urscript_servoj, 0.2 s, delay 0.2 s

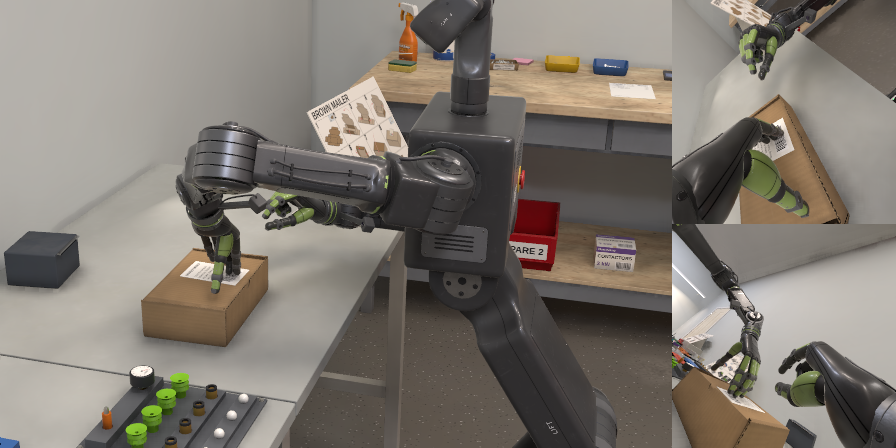R joints -9 31 -3 111 -43 41 82, 419 -138 988, 54 76 -35, 19 29 94, 0, tips 15 45 124, 21 74 125, 6 45 65, -10 42 58, -21 41 52. L joints 106 27 -124 97 -56 37 142, 450 42 945, -1 11 -99, -5 99 11, 96, tips 15 12 123, 21 -104 125, 4 -106 126, -12 -107 122, -28 -104 102. Torso joints 451. Base. Camera -148 1604 1704, 22 -90 -36, -97 -25 1
servoj([-0.1600, 0.5496, -0.0547, 1.9413, -0.7435, 0.7231, 1.4266]) # right
rq_move(255) # right
set_thumb([0.015, 0.045, 0.124]) # right
set_index([0.021, 0.074, 0.125]) # right
set_middle([0.006, 0.045, 0.065]) # right
set_ring([-0.010, 0.042, 0.058]) # right
set_little([-0.021, 0.041, 0.052]) # right
servoj([1.8560, 0.4762, -2.1587, 1.6960, -0.9856, 0.6434, 2.4750]) # left
rq_move(0) # left
set_thumb([0.015, 0.012, 0.123]) # left
set_index([0.021, -0.104, 0.125]) # left
set_middle([0.004, -0.106, 0.126]) # left
set_ring([-0.012, -0.107, 0.122]) # left
set_little([-0.028, -0.104, 0.102]) # left
set_torso([0.451])
set_base([0.000, 0.000, 0.0000])

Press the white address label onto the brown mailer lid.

servoj([-0.1584, 0.5497, -0.0551, 1.9394, -0.7433, 0.7236, 1.4270]) # right
set_thumb([0.015, 0.046, 0.124]) # right
set_middle([0.006, 0.045, 0.064]) # right
servoj([1.8589, 0.4162, -2.1651, 1.6931, -0.9843, 0.6414, 2.5240]) # left
set_index([0.021, -0.106, 0.124]) # left
set_middle([0.006, -0.105, 0.126]) # left
set_little([-0.028, -0.105, 0.102]) # left
set_base([0.000, 0.000, 0.0002])
